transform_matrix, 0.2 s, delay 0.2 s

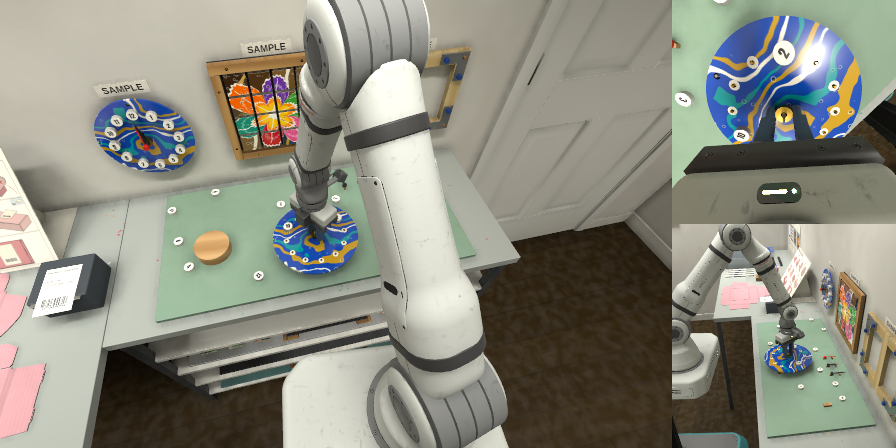R 487 136 59, 1 0 -100, -75 -66 0, 24. Base. Head -7 53. Camera -3 141 748, 59 -7 -80, -12 -99 0
matrix: 0.661 -0.750 0.006 0.487 -0.750 -0.661 -0.004 0.136 0.007 -0.002 -1.000 0.059; gripper: 0.024
base: 0.000 0.000 0.000
head: -0.118 0.930

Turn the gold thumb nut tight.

matrix: -0.260 -0.965 0.004 0.486 -0.965 0.260 -0.007 0.137 0.006 -0.006 -1.000 0.058; gripper: 0.000
head: -0.117 0.929
